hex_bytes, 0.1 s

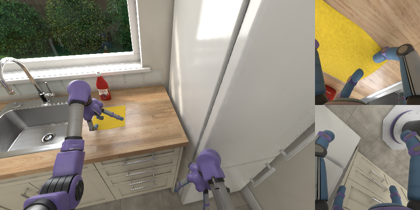R 209 801 275, 0 100 0, -99 0 -14, 195, tips 0 -110 179, 109 0 179, 0 109 179, -109 0 179. L -361 610 563, -2 99 17, 9 17 -98, 39, tips 0 30 165, 146 0 157, 0 -28 163, -146 0 157. Camera 1539, 0 65 76, 100 0 0

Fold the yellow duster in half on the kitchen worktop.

80080080080080080000080080080080080080080080080080080080082F8C47E17797E67B3CF6800800800800800800800800800800800800
